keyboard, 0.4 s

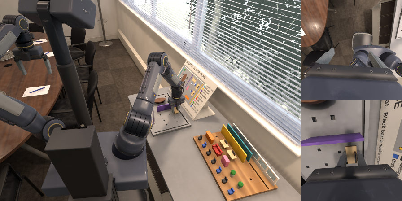R 164 913 1041, 1 100 0, 95 0 32, 29. L -558 444 804, 0 100 0, 100 0 8, 110. Base. Camera 958, -1 62 79, 100 2 0

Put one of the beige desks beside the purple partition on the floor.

R> z15
